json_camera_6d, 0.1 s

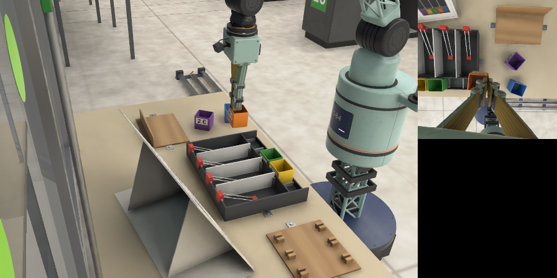R 90 -117 1342, -3 84 55, -24 -54 81, 2. Camera 754, 1 -85 -53
{"arm": {"position": [0.090, -0.117, 1.342], "rotation": [-0.970, 0.108, -0.219, -0.243, -0.537, 0.808], "gripper": 0.002}}

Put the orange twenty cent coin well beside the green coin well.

{"arm": {"position": [0.126, -0.091, 1.303], "rotation": [-0.954, 0.147, -0.263, -0.301, -0.514, 0.803], "gripper": 0.000}}
